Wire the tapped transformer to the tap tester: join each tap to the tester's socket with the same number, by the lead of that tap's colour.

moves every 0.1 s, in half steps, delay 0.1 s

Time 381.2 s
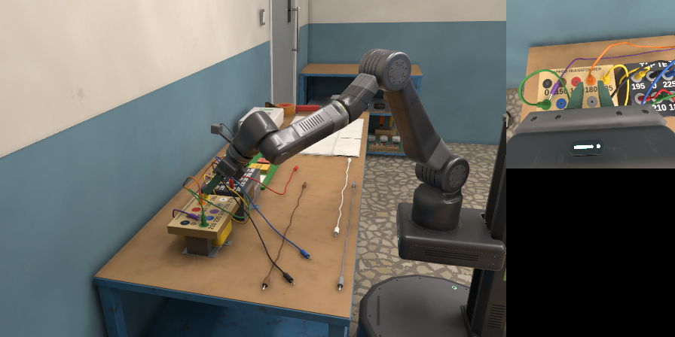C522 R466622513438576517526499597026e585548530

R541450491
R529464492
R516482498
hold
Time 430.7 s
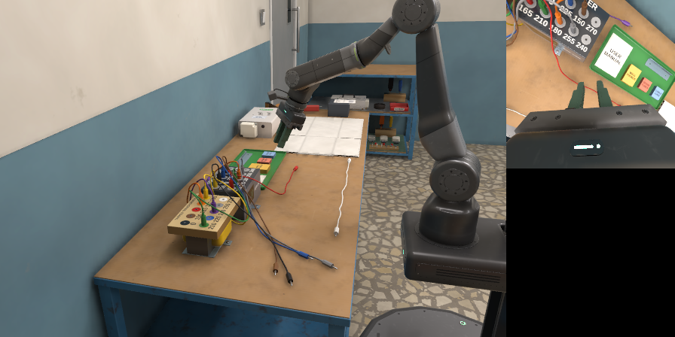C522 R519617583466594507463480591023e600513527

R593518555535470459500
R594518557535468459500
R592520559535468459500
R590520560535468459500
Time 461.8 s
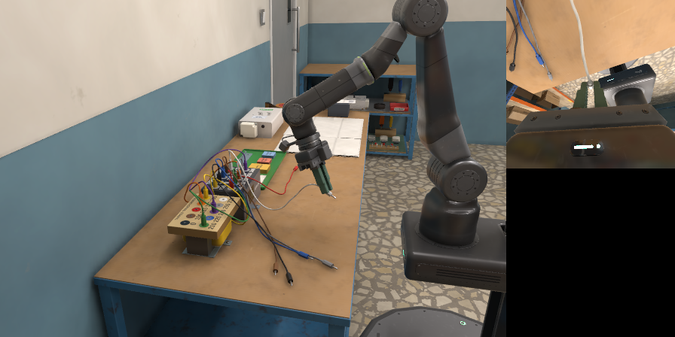C522 R545625514530593478557501582011e595514511

R400428510532498549500
R392440509534500550500
R386450510534500550500
R378460511532498550500
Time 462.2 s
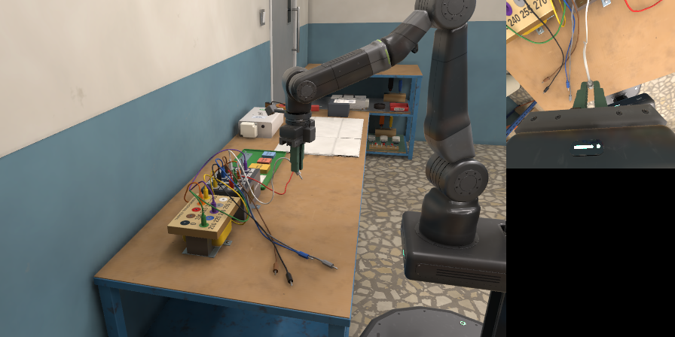C522 R523611516495600502556501583011e608510508

R375472513532498550500
R375488513534498548500
R378504511532498547500
R388528508525498539500
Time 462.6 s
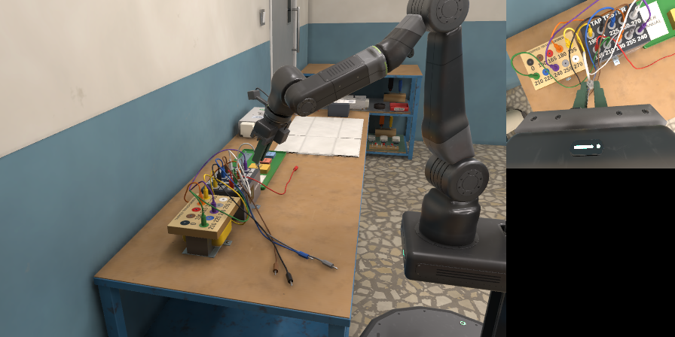C522 R496605518461588525555500584011e602511505

R402550506518498528500
R428566505510498515500
R452570506
R477562507
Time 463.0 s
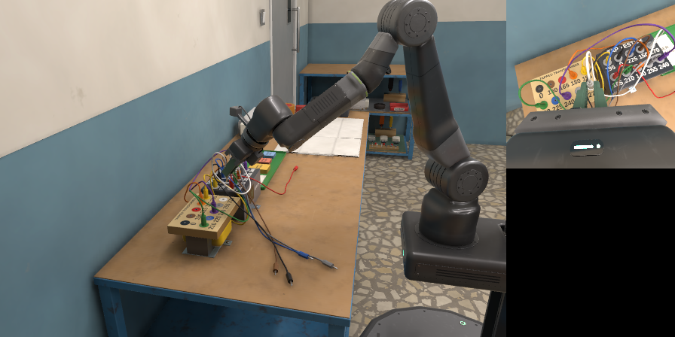C522 R477615519446577534554501584011e585518502

R491550505
R498532502
R500518502
R502508502
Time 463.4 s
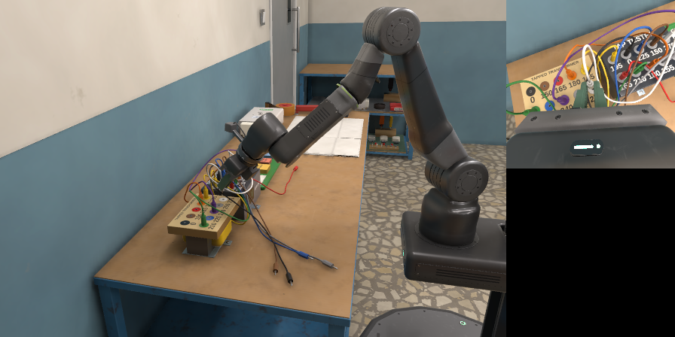C522 R474625519446577534554501584011e577522502

hold
hold
R502498502500500502500
hold
R504500502
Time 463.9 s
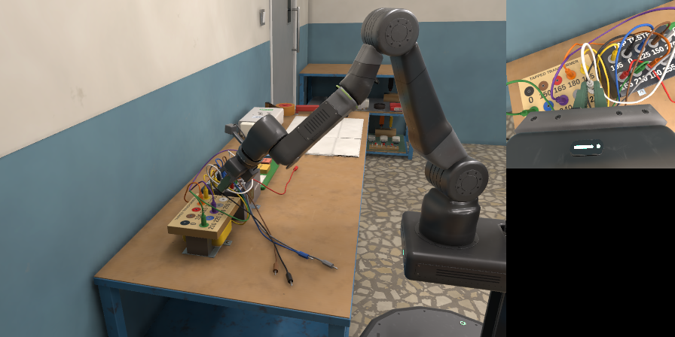C522 R474625520446577534554501584011e576523502

R504504502502500500500
R502508504502500502500
R502512502
R502514502
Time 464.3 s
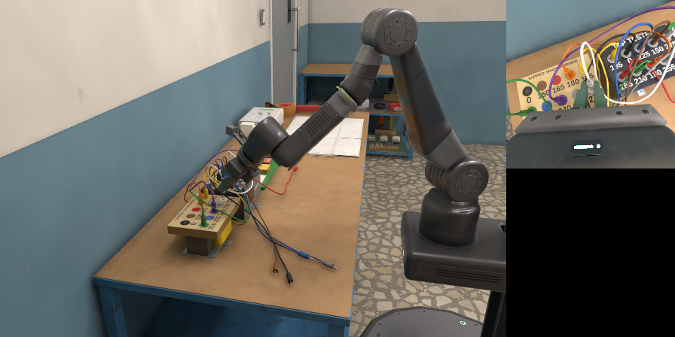C522 R474627520445576535554500584011e575523502

R502516500
R502524500
R500524502
R500526502
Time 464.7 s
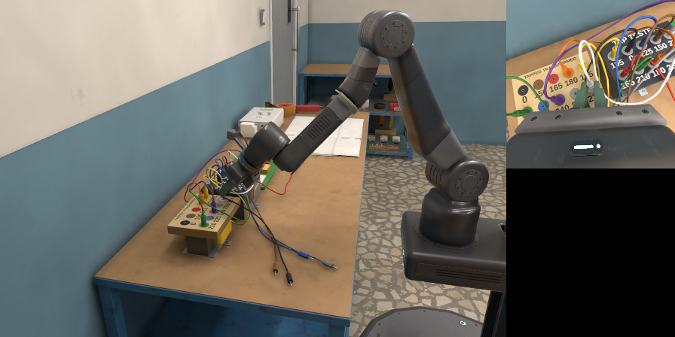C522 R475630520445575535554500584011e574524502

R500530502
R500532502
R500526502
R500518502
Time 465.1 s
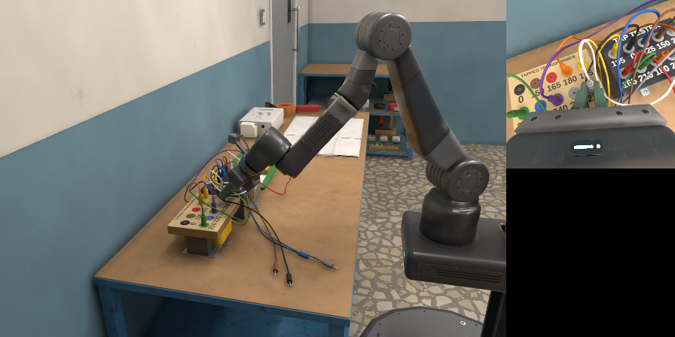C522 R475632520443574536554501584011e572525502

R500502502
R500494502
hold
hold
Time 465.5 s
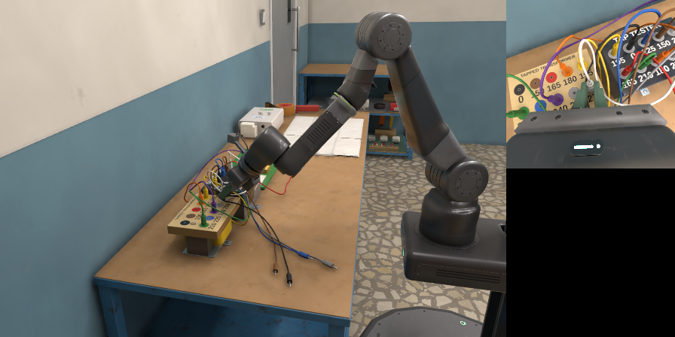C522 R475632520445576535554500584011e573525502

R502498502
hold
hold
hold
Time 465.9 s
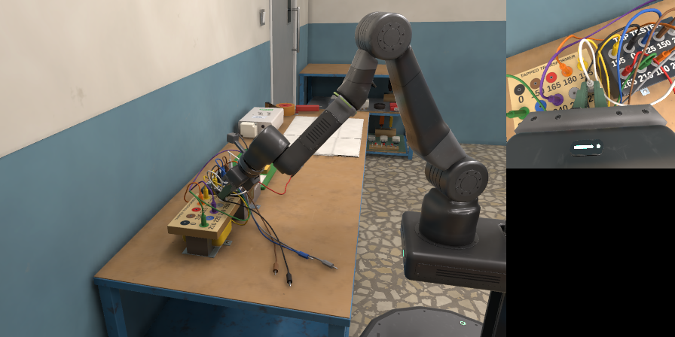C522 R475632520445576535554500584011e573525502

R502498500500500500515
hold
hold
hold
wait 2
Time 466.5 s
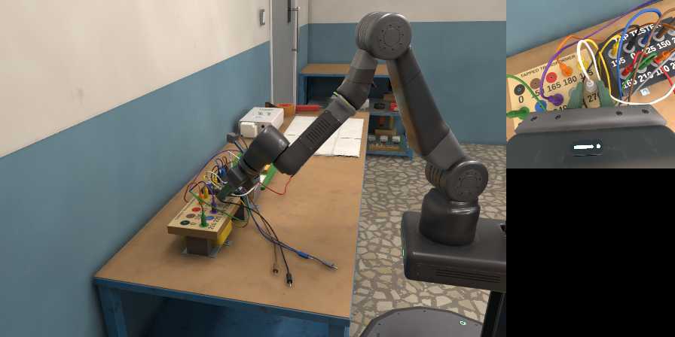C522 R475632520445576535554500584026e573525502

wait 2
R510486497
R519470490
R534452480
R547442474500500498500
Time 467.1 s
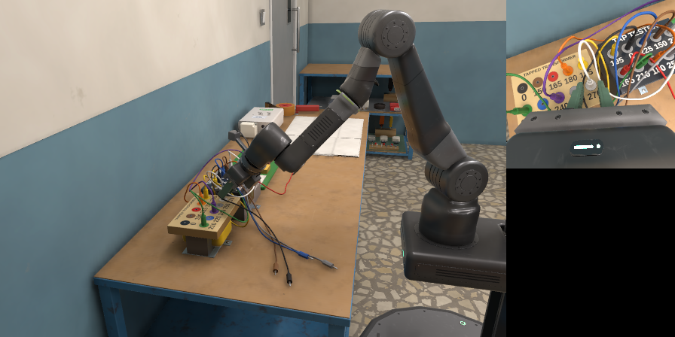C522 R476629519445576535554500584026e576523502

R559442469495502493500
R564452466488502485497
R564472464479504472500
R564492464471506463500
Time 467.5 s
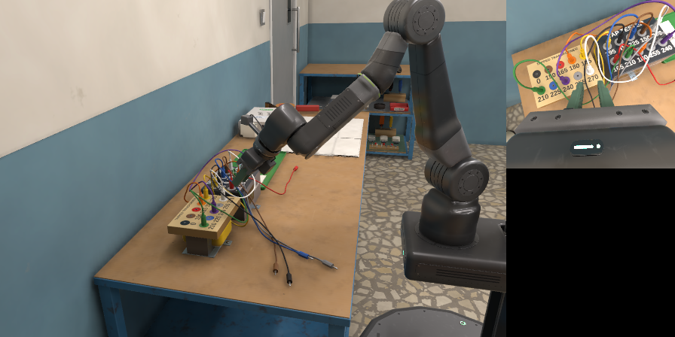C522 R488617512449580532554501584026e590516500

R562508460467506458500
R561516458464506454500
R559522459464506454500
R556526461464506454500
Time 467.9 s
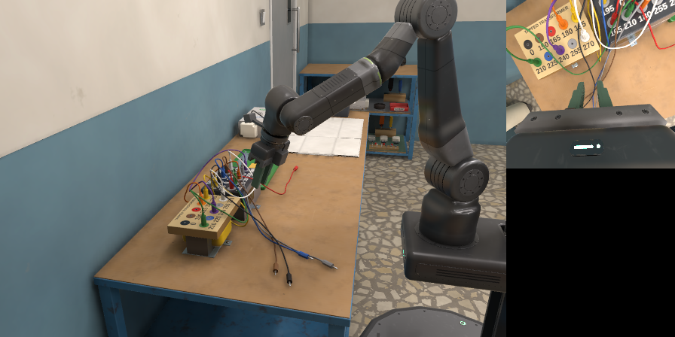C522 R501618504476596513559504581023e594514501

R554530463462506454500
R552532463462506454500
R550532464464506454500
R546532464464506454500
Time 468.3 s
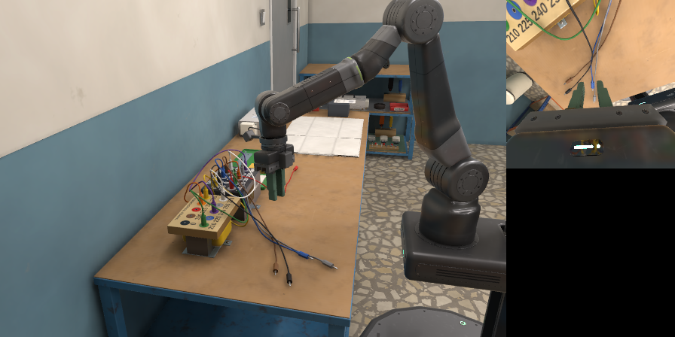C522 R513624495509599487563505577023e587517502

R544534466464506454500
R543536469464506454500
R541540469467506458500
R541542471469504461500
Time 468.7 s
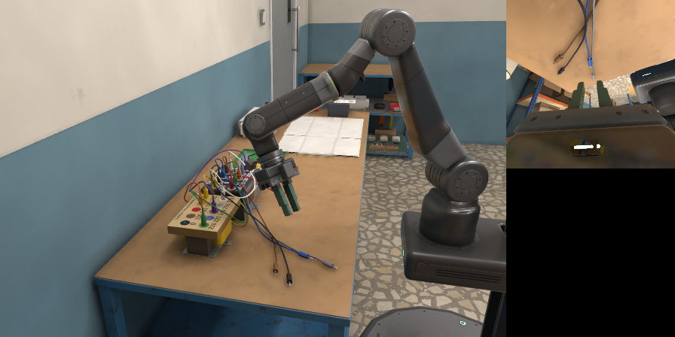C522 R522631487539584462568503574023e573524504

R539546471477504473500
R533546476486502484500
R524536483493502491500
R515526490
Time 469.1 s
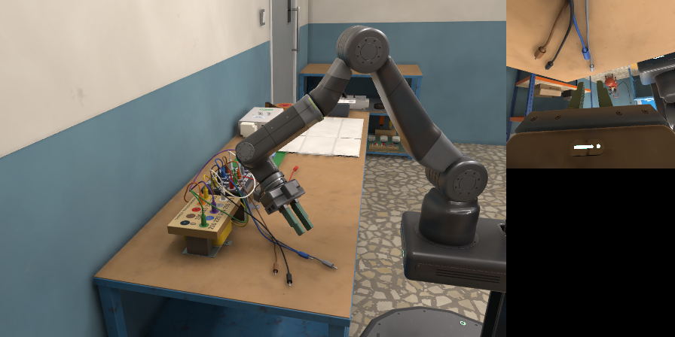C522 R530641481554566447570501572023e561533504

R508512497500500500500
hold
hold
hold
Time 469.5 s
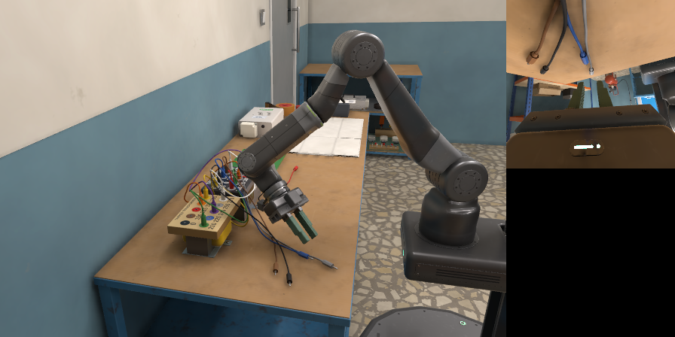C522 R532644480555564446570500571023e559535504

hold
R511504491
R524512481500502500500
R537524469500504500500
R540534465500506500500
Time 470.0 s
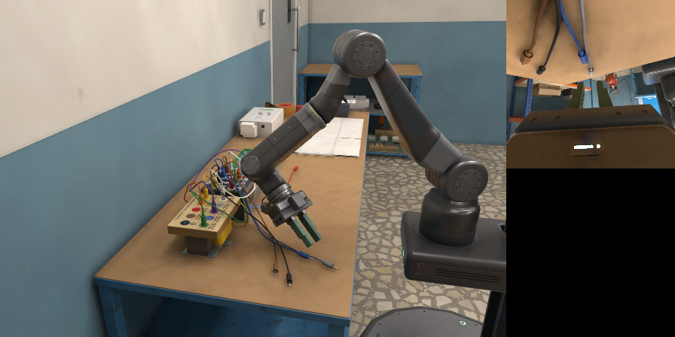C522 R535646477554564446571500571023e560534503

R535542472
R524542481
R513532490
R506520497
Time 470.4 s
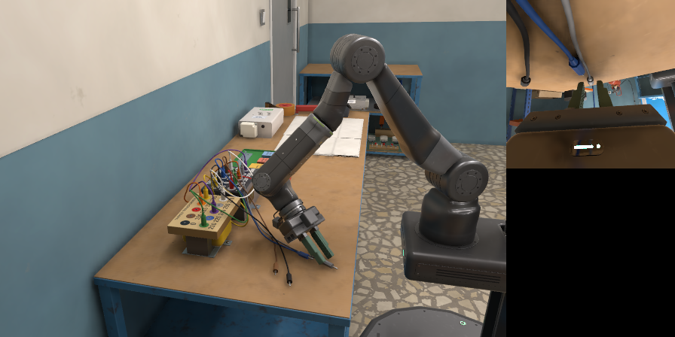C522 R541655471553564445572500569023e558536499

R504510500
R502504500500500502477
hold
hold
hold
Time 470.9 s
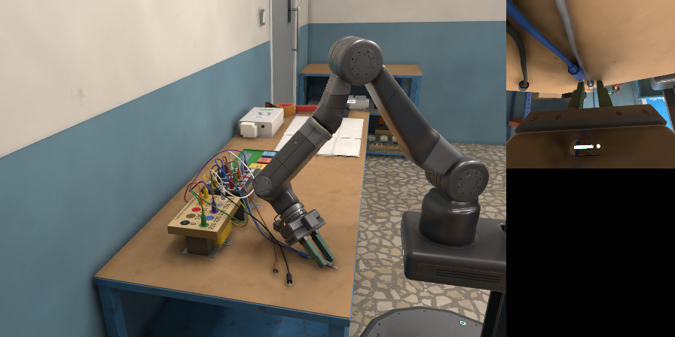C522 R541657471553564445572500569023e557538498

hold
hold
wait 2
R504488500502500502500
R506466503505500505500
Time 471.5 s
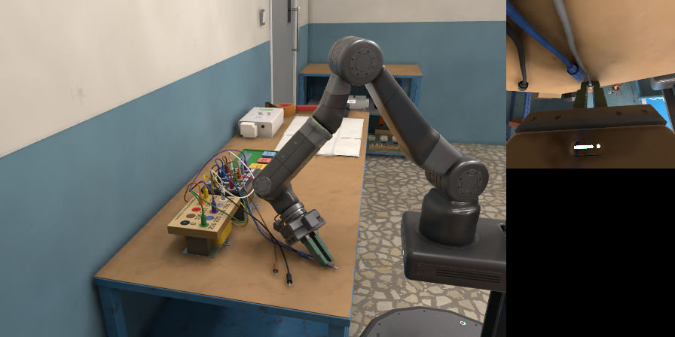C522 R542657471553564445572500569011e557538498

R505432509512498515500
R498410518519496524500
R485400526528494533500
R470402532533492540500
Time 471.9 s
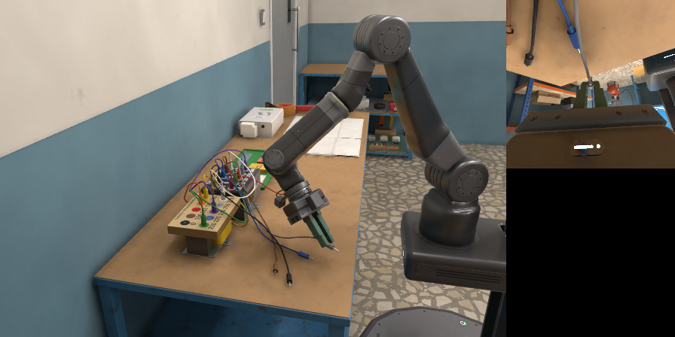C522 R541642474545577453571502571011e571526499

R454406538536492544500
R441412543538494546500
R427420547538494546500
R417428550538492546500
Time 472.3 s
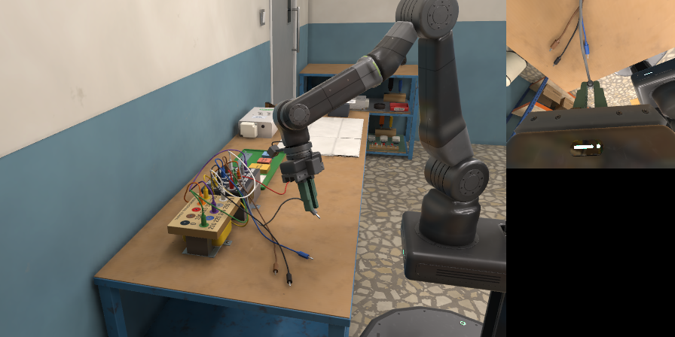C522 R530622482517596479566505575011e595514500

R408438553538492546500
R400446554538492546500
R394458557540492546500
R390470558540494546500
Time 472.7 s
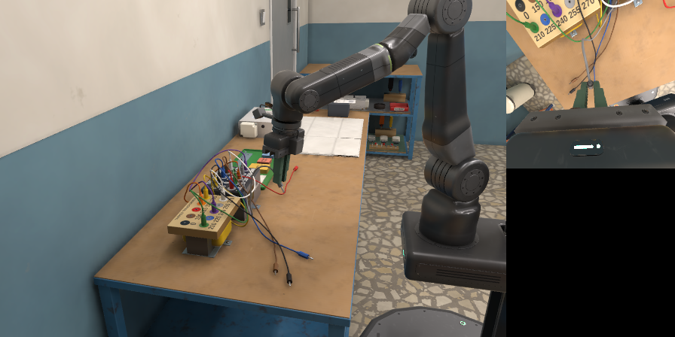C522 R513610492489599503561504579011e602512501

R388486556538494546500
R390502554536492544500
R399526546529492537500
R412548539521494526500
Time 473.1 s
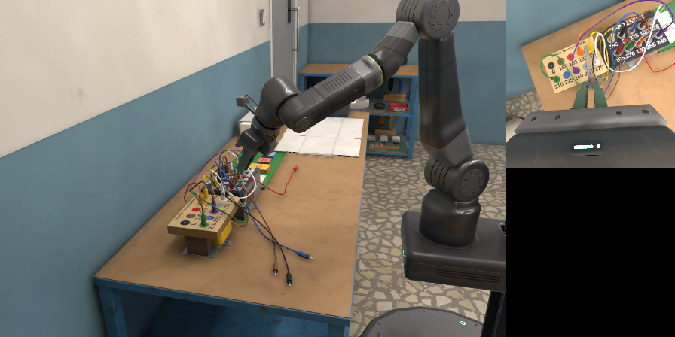C522 R486606505454584530555500583011e595514499

R435566528512498515500
R456572519
R477564513502500502500
R489550507
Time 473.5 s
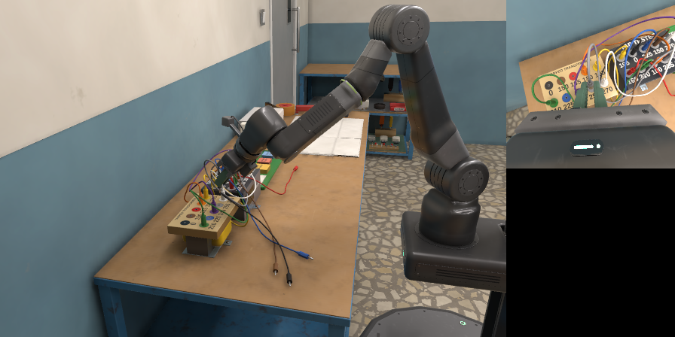C522 R473619510446577535554499584011e580521497

R498530502
R502516502
hold
R502502502
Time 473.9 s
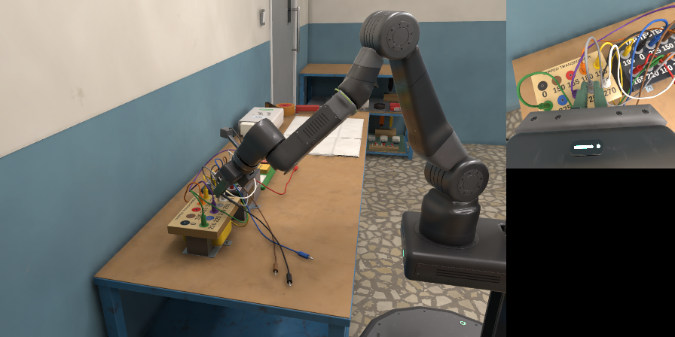C522 R472625511446576536554499584011e575524497

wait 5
R502498502
hold
hold
hold
R504502502
R504506502498498502500
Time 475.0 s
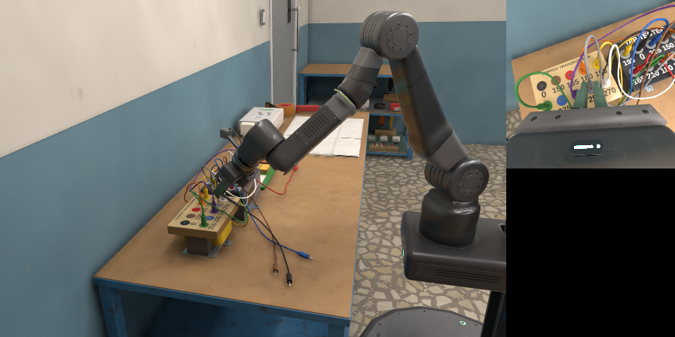C522 R472625511446576536554499584011e574524497

R502510502
R502512502
R502514502
R502518502
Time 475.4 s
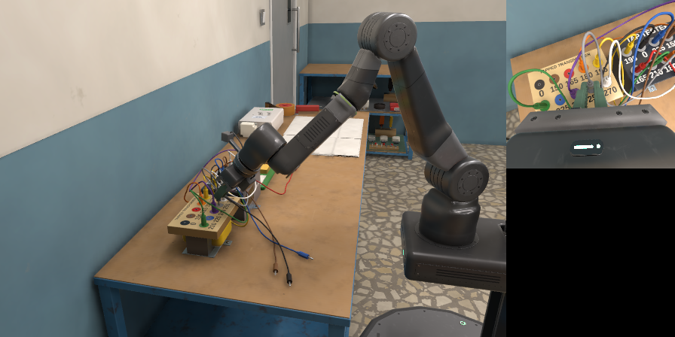C522 R472628511445576535553500585011e574525498

R502522502
R502524502
R502526502
R500532502
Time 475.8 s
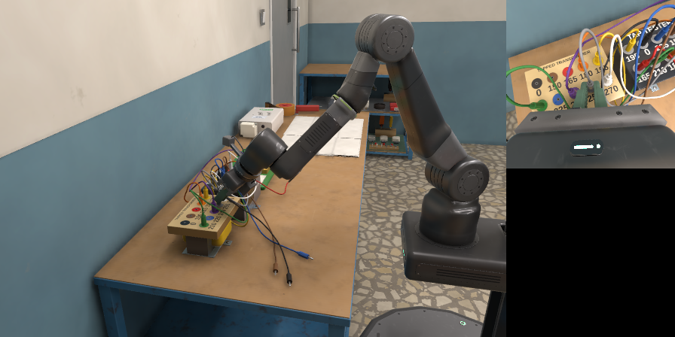C522 R472630511445575535553500585011e572526498

R500526502
R502522502
R502510502
R502496502
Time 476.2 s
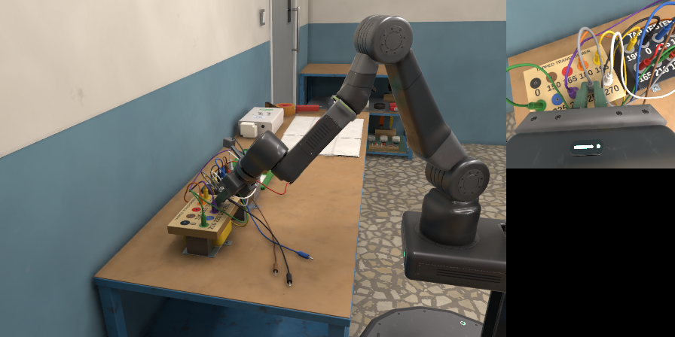C522 R472631511444575536553500585011e571526498

R502492502
hold
hold
R504498502
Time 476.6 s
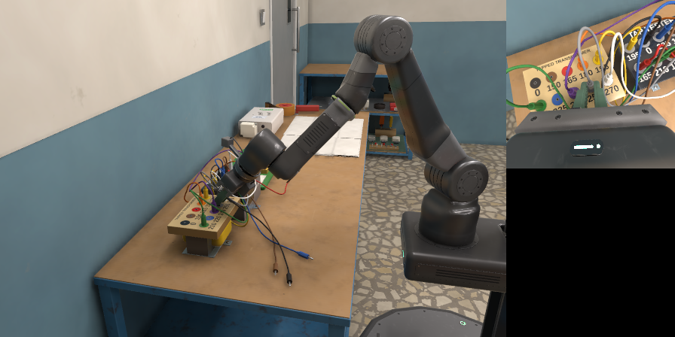C522 R472631511446577535553500585011e572526497

hold
R502498502500500500500
hold
hold
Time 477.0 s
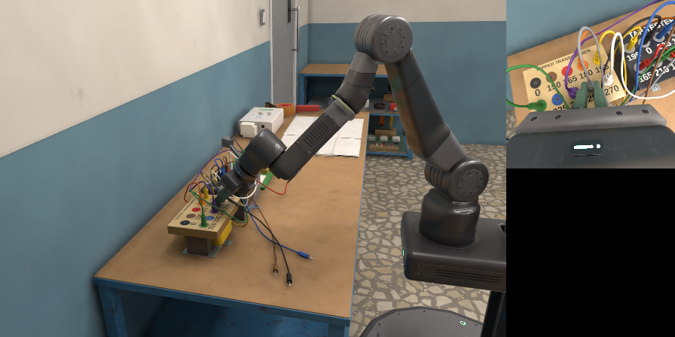C522 R472631511446577534553500585011e572526498

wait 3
R502498502500500502515
hold
R502498502500500500500
hold
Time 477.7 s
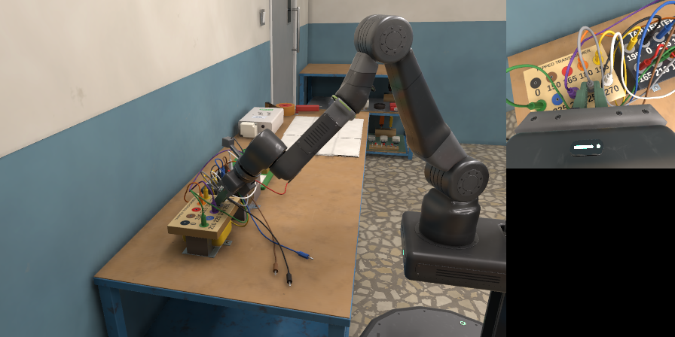C522 R472631511445576534553500585021e572526498

hold
hold
R509484495
R519468490502502500500
R536450482
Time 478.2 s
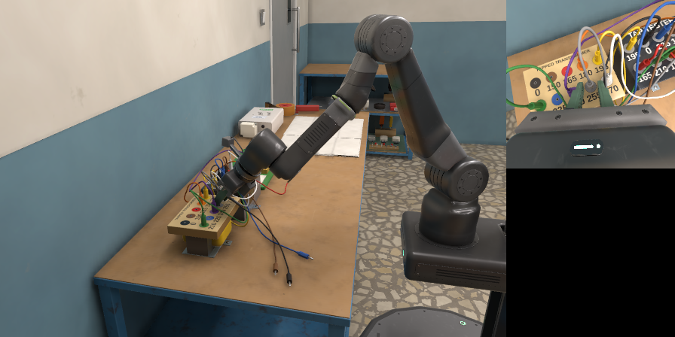C522 R473630511445576534553500585026e573525498

R548442480500500500497
R562442495502496496497
R566450516503492490497
R566468542506484481500
